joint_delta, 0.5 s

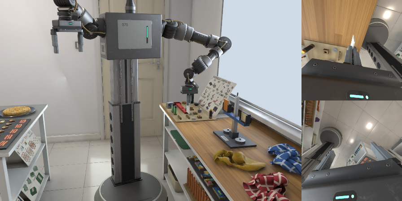R joints -28 138 27 110 -64 34 113, 460 -420 558, 0 0 -100, 48 -88 0, 110. L joints 55 68 -118 136 -46 -50 -54, 184 363 163, 1 -1 -100, -24 -97 1, 2. Torso joints 930. Base. Camera 1603 -534 629, -89 38 -26, 40 92 0

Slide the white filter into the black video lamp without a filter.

R500500500499500501499500 L684459564422320721593498 B500500500
